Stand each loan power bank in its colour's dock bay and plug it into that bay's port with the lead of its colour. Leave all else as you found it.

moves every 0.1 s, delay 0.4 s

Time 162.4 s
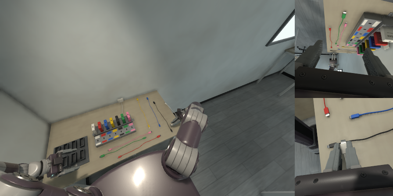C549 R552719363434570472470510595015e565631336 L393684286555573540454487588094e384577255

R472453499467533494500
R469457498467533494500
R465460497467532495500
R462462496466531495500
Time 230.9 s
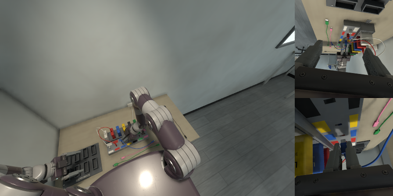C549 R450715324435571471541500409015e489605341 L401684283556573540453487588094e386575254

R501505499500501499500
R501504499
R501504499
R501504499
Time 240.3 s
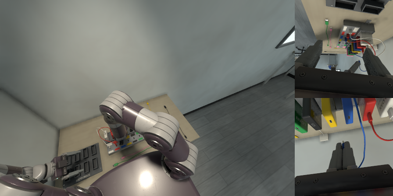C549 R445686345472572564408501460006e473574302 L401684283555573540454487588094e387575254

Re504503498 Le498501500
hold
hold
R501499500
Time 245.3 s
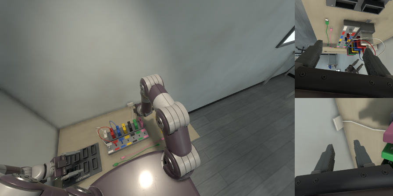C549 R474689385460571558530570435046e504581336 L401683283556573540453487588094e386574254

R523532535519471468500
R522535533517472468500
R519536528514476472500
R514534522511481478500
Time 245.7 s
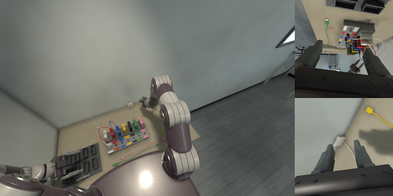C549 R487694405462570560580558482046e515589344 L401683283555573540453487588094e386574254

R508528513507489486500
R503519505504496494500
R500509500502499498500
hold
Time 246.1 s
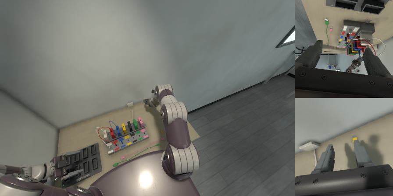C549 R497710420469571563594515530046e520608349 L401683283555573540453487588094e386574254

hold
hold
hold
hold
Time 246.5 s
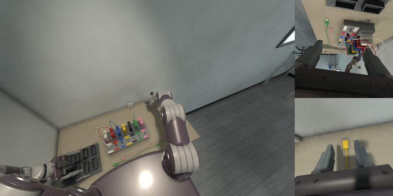C549 R500719424471571564591500541046e521619349 L401683283555573540454487588094e386574254

R499499499
hold
R499499499
hold
hold
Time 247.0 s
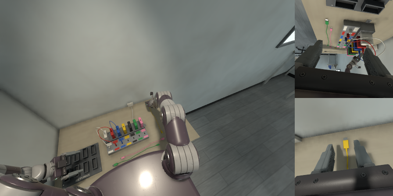C549 R499719424471571565591500541046e521619349 L401683283555573540454487588094e386574254

hold
R500506505500502500479
R499513510500503501500
R499517511500503501500
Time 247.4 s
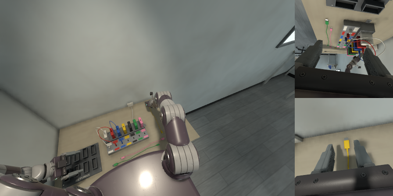C549 R499719424471571565591500541046e520619349 L401683283555573540454487588094e386574254

R499518510500503500500
R500515506
R501510501
R501505499
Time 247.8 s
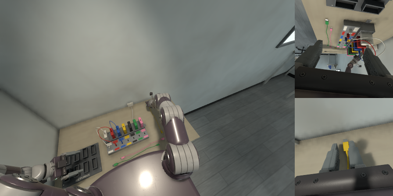C549 R498723427472571565592501539025e520623349 L401683283555573540454487588094e386574254

hold
hold
R501502499500501500475
hold
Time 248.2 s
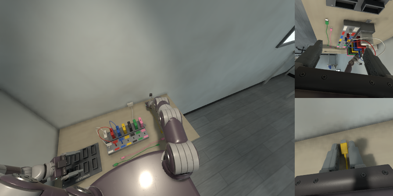C549 R498729429474571566593500537025e519632349 L401683283555573540454487588094e386574254

hold
hold
hold
hold
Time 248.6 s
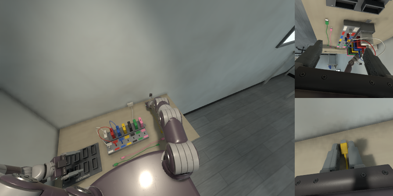C549 R498729429475570566593500536015e519633349 L401683283556573540454487588094e386574254

R501495499
R502487498499500501500
R504472493499501505500
R507463483498503509500
R511457473497505514500
R514456464494507520500
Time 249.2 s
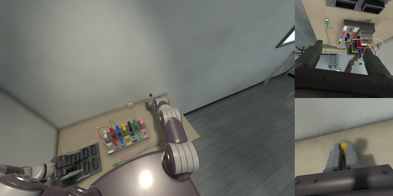C549 R498728429475571566593500536015e519632349 L401683283556573540454487588094e386574254

R515457459491507524500
R516457458488506525500
R516457457484505526500
R516458455481504526500
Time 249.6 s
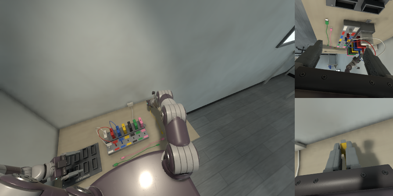C549 R501714422469568566594513531015e523614349 L401683283556573540454487588094e386574254

R517461453477504526500
R517464451474503526500
R519468448470503524500e535473488 Le501500500
R520470445467503523500
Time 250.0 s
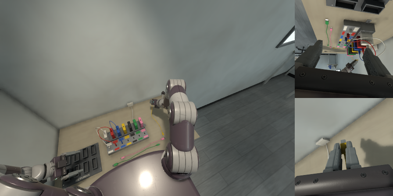C549 R508695405452565559586550515015e534592345 L401683283556573540454487588094e386574254

R521472443464502521500
R521473442461502519500
R520473443459501517500
R516476445460500514500
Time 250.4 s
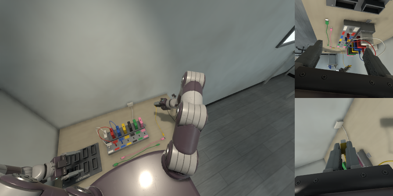C549 R515680384432562540561578485015e549579339 L401684283556573540454487588094e386575254

R503488451466500509500
R487502459474500504500
R470516466483500499500
R459526472490499495500
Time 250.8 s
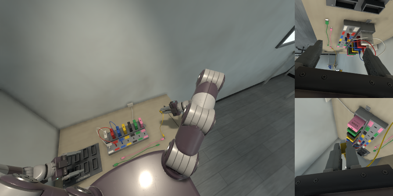C549 R524668360416554511537570440015e562573332 L400685283556573540454487588094e385576254

R454530475493499493500
R454531476494500492500
R455532478494501492500
R456532481494501492500
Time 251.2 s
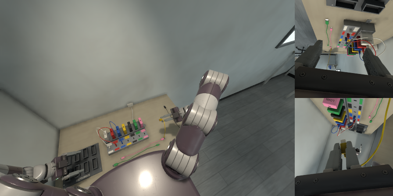C549 R519669342413548492532544416015e562574333 L400685283555573540454487588094e385576254

R457531485493500491500
R457531489492500490500
R457532491492500489500
R458532492493501489500
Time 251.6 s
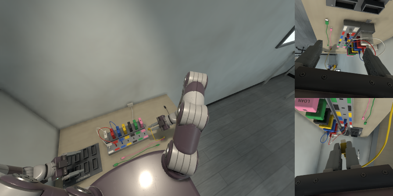C549 R499683332418556485537531412015e547581341 L400685283555573540454487588094e386576254

R461531494494501491500
R464529498494501493500
R472526504496501495500
R480523508498500497500
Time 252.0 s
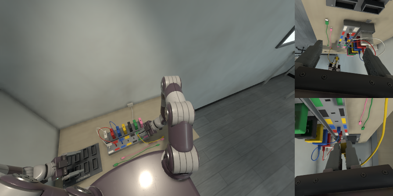C549 R480697326427565477541514410015e522590345 L401685283555573540454487588094e386576254

R488517509
R494511507
R498505503
hold
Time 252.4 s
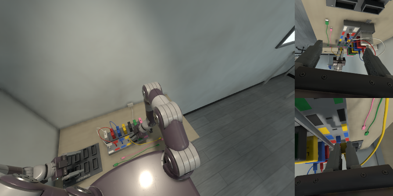C549 R465710325435571471541501409015e503600344 L401685283555573540453487588094e386576254

hold
hold
hold
hold
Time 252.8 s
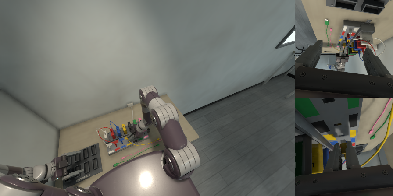C549 R461716328436571471541500409015e499605344 L401685283555573540454487588094e386576254

R502499500
hold
hold
hold
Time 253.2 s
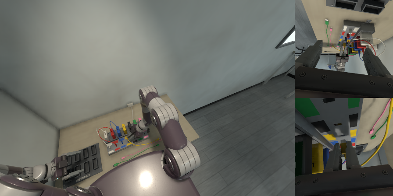C549 R461716328436571471541500409015e499605344 L401685283556573540454487588094e386576254

R501502500
R501505500
R501505500
R501505500
R501505500
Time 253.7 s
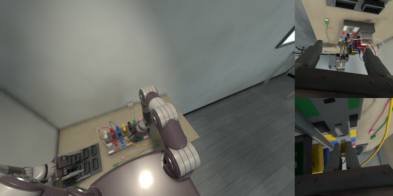C549 R461716328436571471541500409015e500605344 L401685283556573540454487588094e386576254

R501505499
R501504499
R501504499
R501504499501500499500
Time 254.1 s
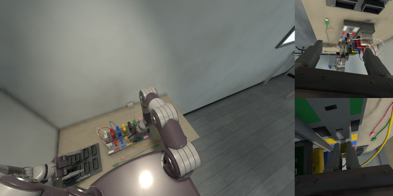C549 R461718328436571471541500409015e500608344 L401685283556573540454487588094e386576254

hold
hold
R501505499
R501507499
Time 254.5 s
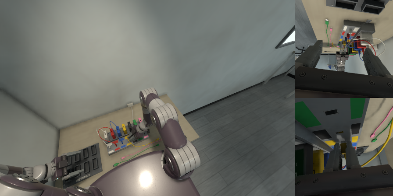C549 R461720329435570471541500409015e500609345 L401685283556573540454487588094e386576254

R501509499
R501510499
hold
R501507499
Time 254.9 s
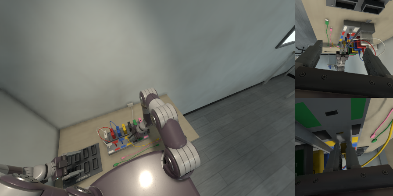C549 R461720329435570471541501409015e500610345 L401685283556573540454487588094e386576255

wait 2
R501504499
R501501499500500497515
R502500499
hold
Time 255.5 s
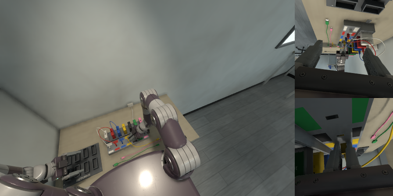C549 R461721329434570471541501409015e500611345 L401685284556573540454487588094e386576255

hold
R501498499
R504494500
R509489501
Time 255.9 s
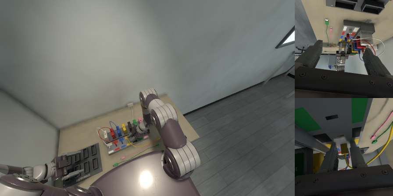C549 R461721328436571471541500409030e500611344 L401685283556573540454487588094e386576254

R518483498501500498500
R526481495502499493512
R534487494503498483500
R540495495506497472500
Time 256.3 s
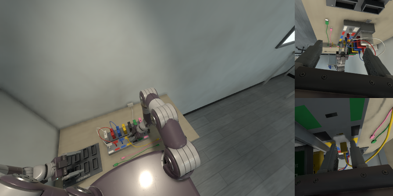C549 R463719329436572471541500409030e500609345 L401685283556573540453487588094e386576254

R544502497509496463500
R546505500512496458500
R547504503516497457500
R548502504519498457500
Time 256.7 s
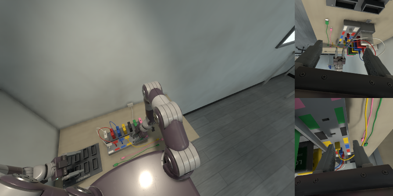C549 R474713327451583474542496409042e504598344 L401685283556573540454487588094e386576254

R549500503521498458500
R546499504523498461500
R538503506523497467500
R529508505519497474500
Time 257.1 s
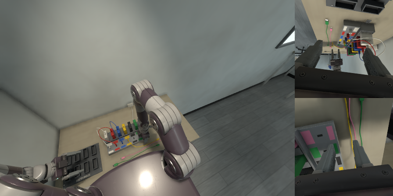C549 R495715328509599492541489410042e492588334 L401685283556573540454487588094e386576254

R519512502512498484500
R510512501506499493500
R504507500
R502502499501500500500
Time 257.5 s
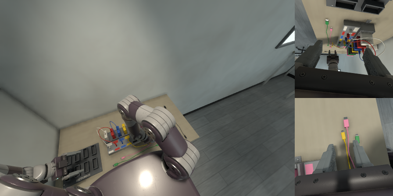C549 R512716331557579522540496408042e479598320 L401685283555573540454487588094e386576255

hold
hold
R504505503500499500476
R509511506500498500500
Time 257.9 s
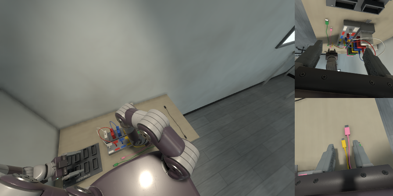C549 R516720331565571529541500409042e475610317 L401685283555573540454487588094e386576254

R512514507500497500500
R512515506501496500500
R508513504
R503510501
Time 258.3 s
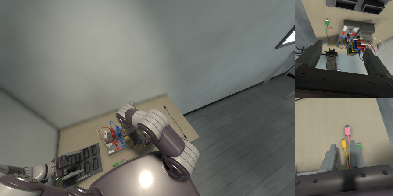C549 R517722332565571529542500409018e475611317 L401685283556573540453487588094e386576254

R501508500
R501507500
R501505500
R501504500500500501482
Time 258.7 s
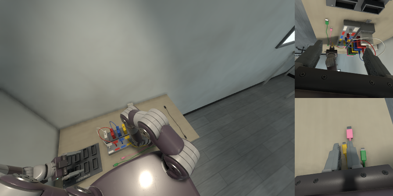C549 R521728334564570532545500411018e478618319 L401685283556573540454487588094e386576254

hold
hold
hold
hold
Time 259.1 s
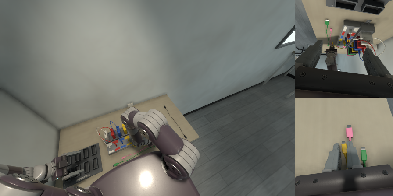C549 R521729335564570532545500411018e478620320 L401685284556573540454487588094e386576255

hold
hold
R500497501
R498489501501500503500
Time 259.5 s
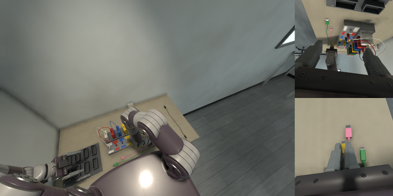C549 R521729334564570532545500411011e478620320 L401685284556573540454487588094e386576255

R492475501503500506500
R485462500506500511500
R476454499508500517500
R469451499509500522500
R465451499506499525500
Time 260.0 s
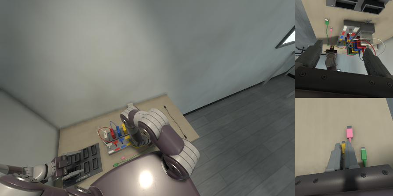C549 R520726334562571533545502411011e478617319 L401685283556573540454487588094e386576254

R462452499502498526500
R459455500498497527500
R454457500495495528500
R450460499491493528500e539462481 Le501500500
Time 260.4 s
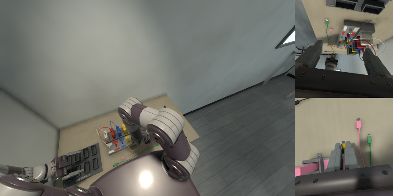C549 R508706334539581543542525413011e482593312 L401685283556573540454487588094e386576254

R447462498488492527500e539475482 Le500500500
R446465498483491526500
R445467497478489526500e525501494 Le499500500
R443473497473489527500e503506519
